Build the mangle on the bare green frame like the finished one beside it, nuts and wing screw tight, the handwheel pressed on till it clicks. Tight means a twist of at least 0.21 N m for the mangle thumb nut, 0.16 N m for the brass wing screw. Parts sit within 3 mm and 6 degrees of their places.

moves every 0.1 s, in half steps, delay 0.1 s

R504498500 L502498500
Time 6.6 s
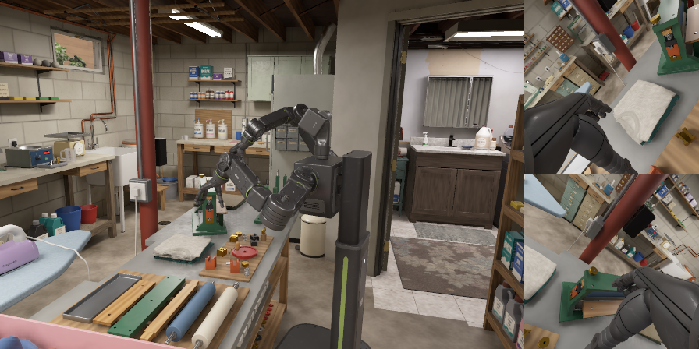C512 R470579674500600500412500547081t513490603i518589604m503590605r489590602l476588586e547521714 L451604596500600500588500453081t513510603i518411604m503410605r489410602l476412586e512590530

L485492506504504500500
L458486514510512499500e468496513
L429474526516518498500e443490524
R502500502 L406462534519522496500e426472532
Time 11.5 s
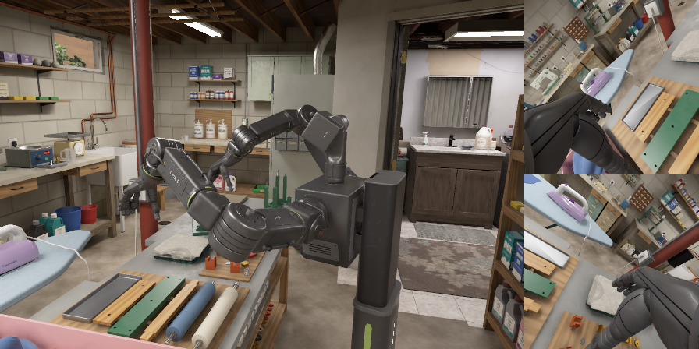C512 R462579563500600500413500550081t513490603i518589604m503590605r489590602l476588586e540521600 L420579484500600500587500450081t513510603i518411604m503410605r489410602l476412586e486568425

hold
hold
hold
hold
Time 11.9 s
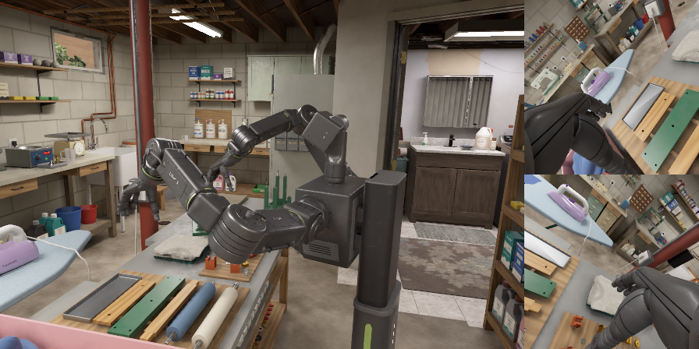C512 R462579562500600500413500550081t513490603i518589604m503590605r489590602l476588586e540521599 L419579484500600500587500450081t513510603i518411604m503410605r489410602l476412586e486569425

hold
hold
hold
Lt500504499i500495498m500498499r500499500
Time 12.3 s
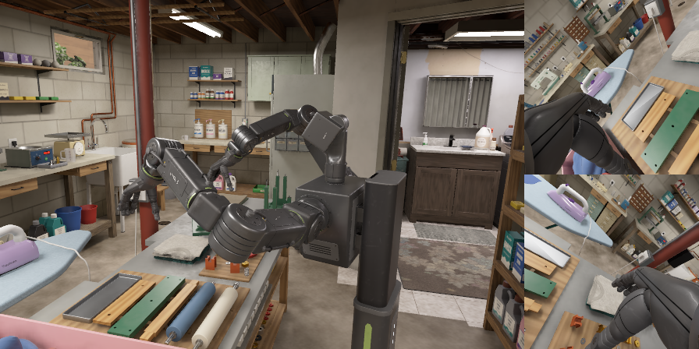C512 R462579562500600500413500550081t513490603i518589604m503590605r489590602l476588586e540521599 L420579484500600500587500450081t513510603i518411604m503410605r489410602l476412586e486569425

Lt499511494i500487493m500491495r500495497l500498498
Lt500517490i500483489m500486492r500491495l500494496
Lt500516488i500484488m500485490r500484489l499487490
Lt500511491l498486487
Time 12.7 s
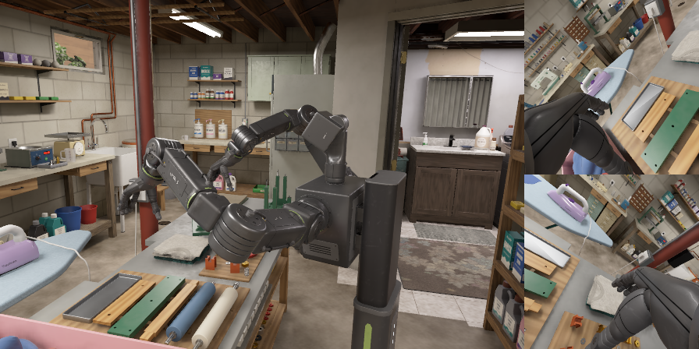C512 R462579562500600500413500550081t513490603i518589604m503590605r489590602l476588586e540521599 L419579484500600500587500450081t512521598i518401600m503402601r489405600l477411585e486568425

Li500497495m500492493
Li500498497r500494495
hold
R505500507500500502500 L502504502t501497503i500504504m500505504r500503502l500500499
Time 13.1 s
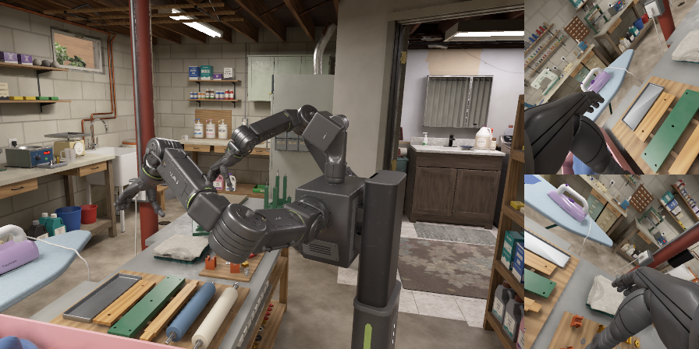C512 R462579562500600500413500550081t513490603i518589604m503590605r489590602l476588586e540521599 L419579484500600500587500450081t512531590i518392591m503391592r489392590l475399575e486568425

R512504523499500506500 L498520504504498502500t501496504i500505504m500505504r500505504e496522498
R520510540497500510500 L493538505508498503500m500505504e492548495
R526514555497498512500e530506560 L489552511510498505500t500497502i500502501m500501500e492558495
R538518581496498518500e546516592 L478574522513496505500t500491505i500507504m500503501e507526491
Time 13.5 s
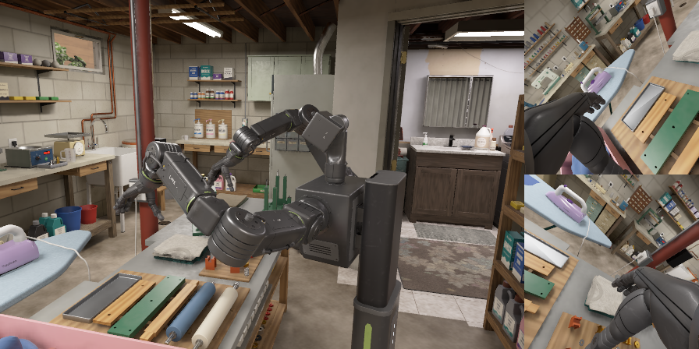C512 R463579565498600500413498550081t513490603i518589604m503590605r489590602l476588586e542521602 L419582484500600502587501451081t513528593i518395594m503395595r489395592l476401577e486572424

R550524610493496523500e572524616 L466598533515494508500t500499500i500500501m500500501
R562526633491494529500e600534632 L457618542515492508500t500493503i500504502m500503502
R569526644489492529500e620550636 L449624547513490505500t500503498i500497498m500499500
R571524644487490529500e627586645 L440624554510490503500
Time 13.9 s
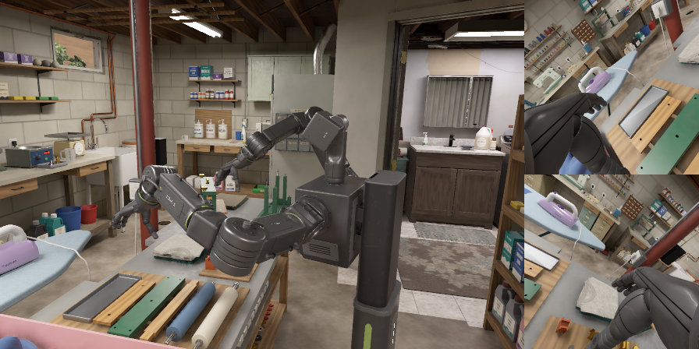C512 R469583581486599496413489548081t513490603i518589604m503590605r489590602l476588586e553524619 L413596489496599509588508453081t513523595i518398596m503396596r489395593l476401577e487575423

R569524646485488525500e635618643 L431624559508488501500e430630553
R564520648485486523500e643644628 L424620566504488500500e426640574
R564516652483486522500e648662605 L422614572500486498500e426630593
R564512656482484520500 L419608578494486497500
